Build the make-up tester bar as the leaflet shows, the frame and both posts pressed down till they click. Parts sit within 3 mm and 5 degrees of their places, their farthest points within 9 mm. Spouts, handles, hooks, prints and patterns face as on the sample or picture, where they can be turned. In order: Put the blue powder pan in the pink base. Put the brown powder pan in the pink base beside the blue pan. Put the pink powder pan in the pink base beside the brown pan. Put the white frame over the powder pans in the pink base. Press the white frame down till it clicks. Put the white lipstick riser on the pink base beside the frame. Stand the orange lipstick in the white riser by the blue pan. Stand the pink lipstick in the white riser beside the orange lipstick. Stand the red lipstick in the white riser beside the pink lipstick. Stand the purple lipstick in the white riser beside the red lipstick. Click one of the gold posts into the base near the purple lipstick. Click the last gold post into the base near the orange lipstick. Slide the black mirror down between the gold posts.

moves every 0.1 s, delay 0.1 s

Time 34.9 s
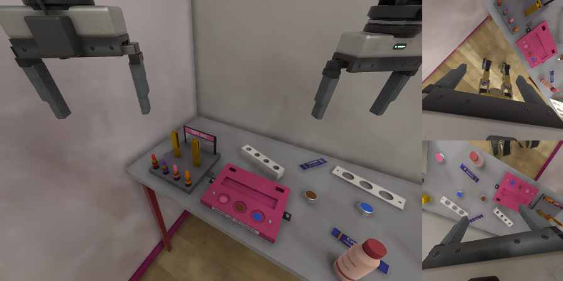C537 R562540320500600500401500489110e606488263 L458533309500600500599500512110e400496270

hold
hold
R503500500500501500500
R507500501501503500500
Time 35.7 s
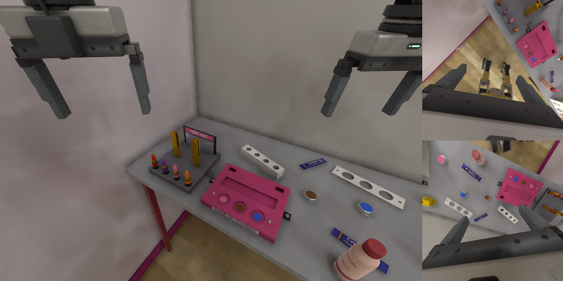C537 R570539321501600503400501500110e608489259 L458533309500600500599500512110e400496270

R531500501503513500500e509504484
R535501500503515500500e511506483
R537503499503516500500e512508482
R539506497503517501500e512510481
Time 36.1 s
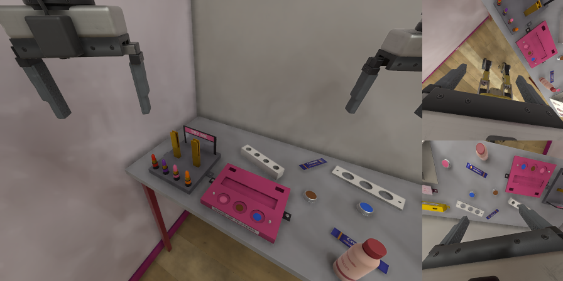C537 R585540321501600508402500522110e613492251 L458533309500600500599500512110e400496270

R541508496503518502500e513513480
R541511494503518502500e513515481
R540516493502518502500e512517482
R537520492501518503500e512519484
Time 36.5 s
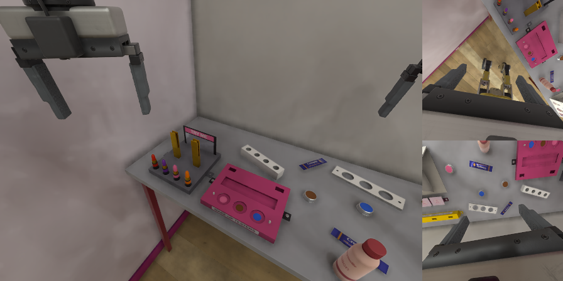C537 R603545319500599512412495547110e619499243 L458533309500600500599500512110e400496270

R534523491500518504500e511521485
R531527491500517504500e511524488
R527531492499515504500e510525491
R521533494498514504500e509525494
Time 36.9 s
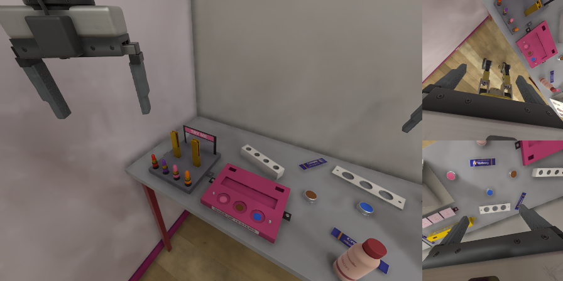C537 R617557315496599512428489568110e624510237 L458533309500600500599500512110e400496270

R516535495497513503500e508526498
R511535497497511503500e506524500
R507535499497510503500e505524503
R503534501497508502500e504523506
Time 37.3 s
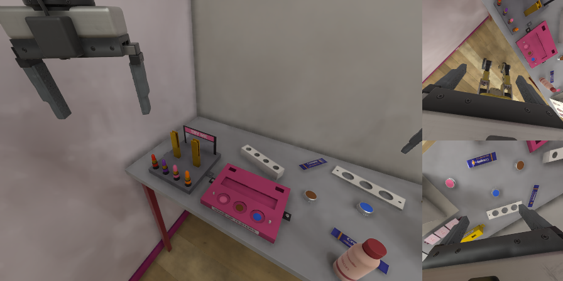C537 R622572314493599509442488581110e627521237 L458533309500600500599500512110e400496270

R499532504497506501500e503522508
R496530505497506501500e502519511
R495527506497505500500e501515512
R494524506497503499500e501513512
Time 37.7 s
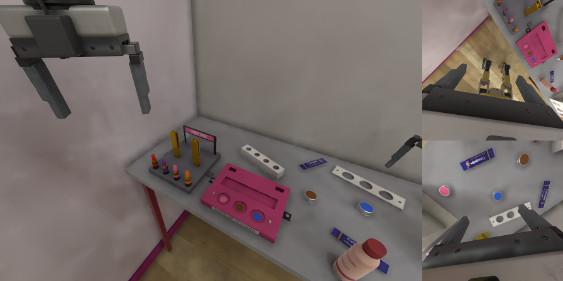C537 R621586316492600505449492586110e628529241 L458533309500600500599500512110e400495270

R494520507497502498500e500512512
R494517508498502498500e500509512
R494515507498502498500e499507511
R495512506499501497500
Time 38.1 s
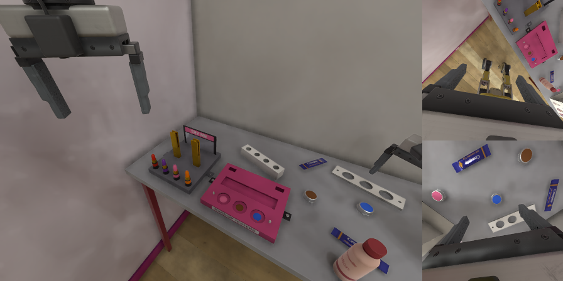C537 R618594319495600502452496588110e627533247 L458533309500600500599500512110e400495270

R496510506499500497500
R497507506499500498500
R498505505499501498500
R498504503
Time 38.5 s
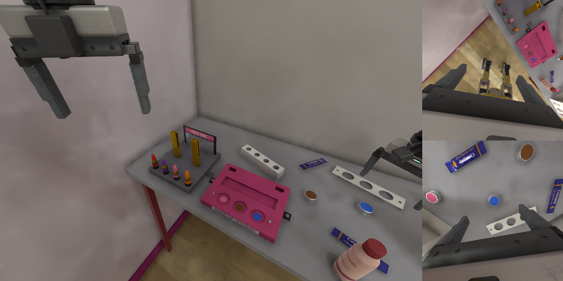C537 R617597322499600500453499588110e626535250 L458533309500600500599500512110e400495270

R499503502500500499500
R499501502
hold
hold
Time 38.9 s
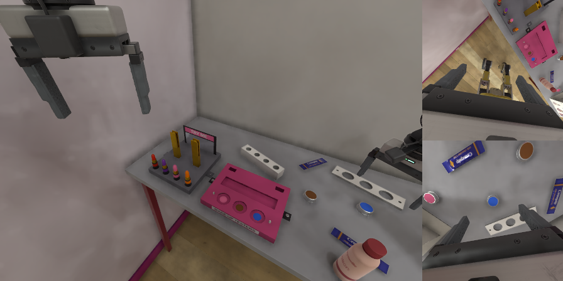C537 R616598322500600500453500588110e626536251 L458533309500600500599500512110e400495270

R500502500500500499460
R501510500500500499460
R500520500500500500460
R500529500500500500484
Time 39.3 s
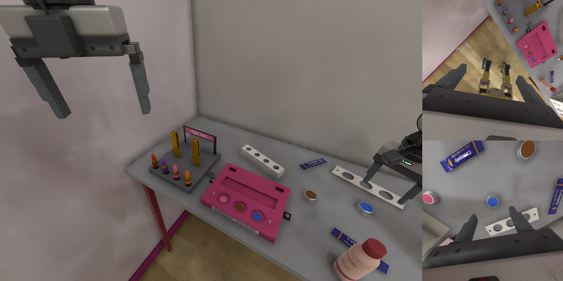C537 R616602323500600500453500588056e626537252 L458533309500600500599500512110e400495270

R500535500
R500535501
R500532501
R500525500
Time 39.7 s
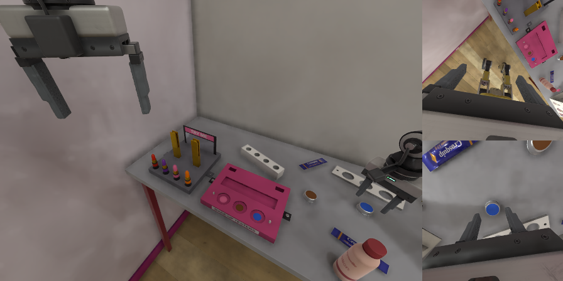C537 R616617323500600500453500588054e625540255 L458533309500600500599500512110e400495270

R500517500
R501508500
hold
R500500500
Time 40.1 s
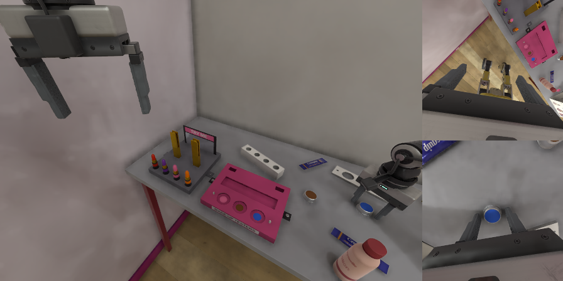C537 R616622323501600500453500588054e625542256 L458533309500600500599500512110e400495270

hold
R500500500500500500477
hold
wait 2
R500498500
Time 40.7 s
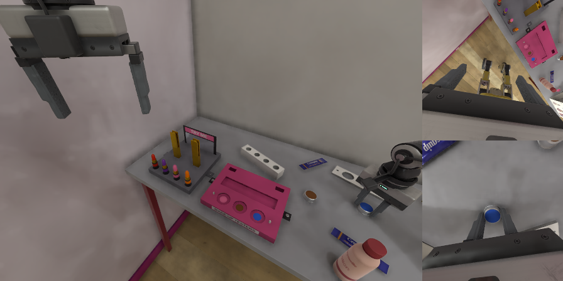C537 R616622323500600500453500588034e625542256 L458533309500600500599500512110e400495270

R498488500500500500496
R493478500501501500500
R479474498501504500500
R465476496500506500500
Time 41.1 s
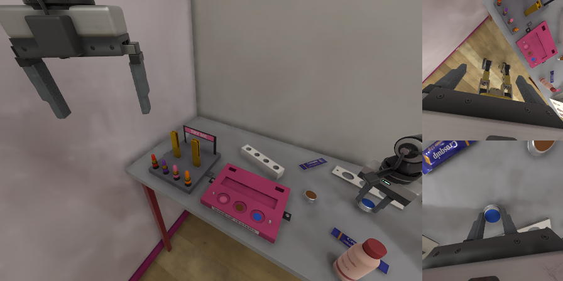C537 R612614322501600501455499589034e625539254 L458533309500600500599500512110e400495270

R456483496499508500500
R452491495499509500500
R450495495500509500500
R450495495500509501500
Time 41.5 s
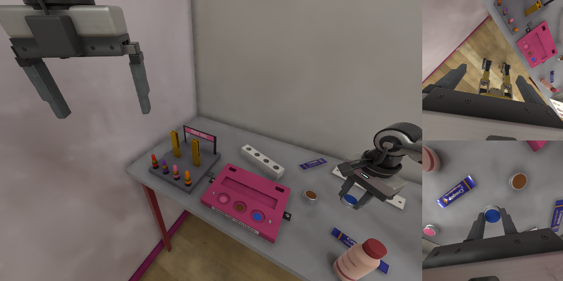C537 R591609320501600500467500594034e624541258 L458533309500600500599500512110e400495270

R451495495500509501500
R451496495500509500500
R450496495500509500500e487510526
R450496495500509500500
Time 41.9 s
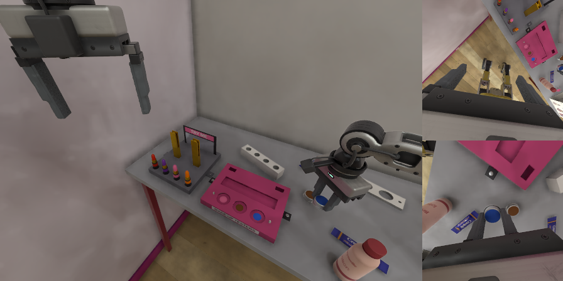C537 R569607318501600500480500598034e620546267 L458533309500600500599500512110e400495270

R451495495500509500500
R451496495500509501500
R450497496500509501500
R451500495500509500500
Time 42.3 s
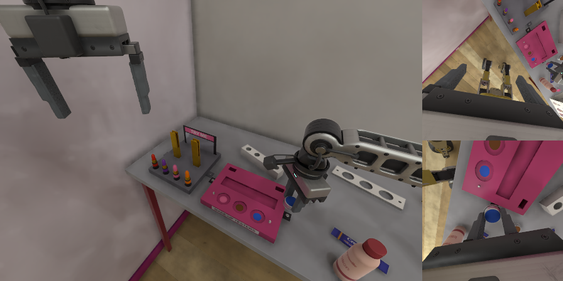C537 R547605316501600500493500600034e610553280 L458533309500600500599500512110e400495270

R458508495500508500500
R466515496500506500500
R480519498500504501500
R492517500
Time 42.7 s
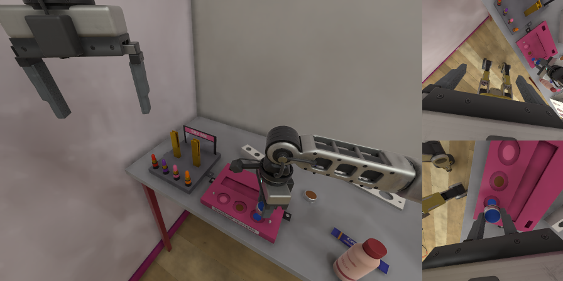C537 R533610315501600500503500600034e599559288 L458533309500600500599500512110e400495270

R499510500
hold
hold
hold
R500500500500500499500
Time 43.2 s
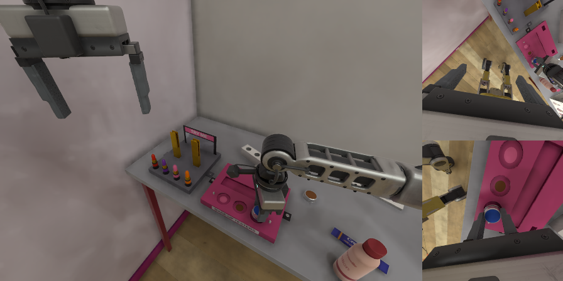C537 R532613315500600500503500600034e599560288 L458533309500600500599500512110e400495270

hold
hold
hold
R500504500
R499507501500500501500
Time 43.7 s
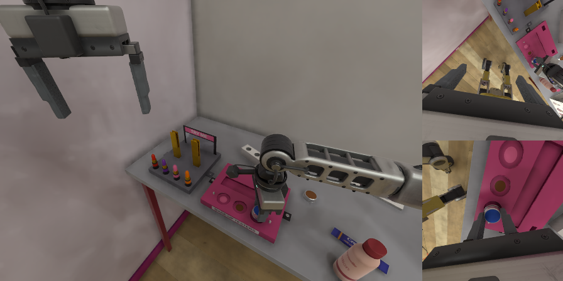C537 R532613315501600500503500600034e599561288 L458533309500600500599500512110e400495270

R499508500
R500507500
R500506500
R500506500
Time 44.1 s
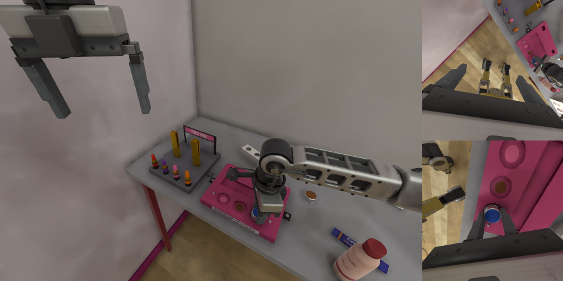C537 R532616315500600500503500600034e599562288 L458533309500600500599500512110e400495270

hold
hold
R500502500500500500520 L490507495
R500500500 L478515490500499500500
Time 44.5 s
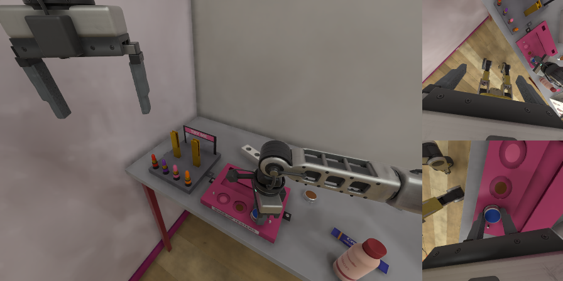C537 R532617315500600500503500600037e599562288 L458533308500600500599500511110e398496269

R500489500 L467522485500498500500
R503476501 L461527481500498500500
R515471506 L459529479500498500500e465523468
R530473512 L458529480500497500500e469523465
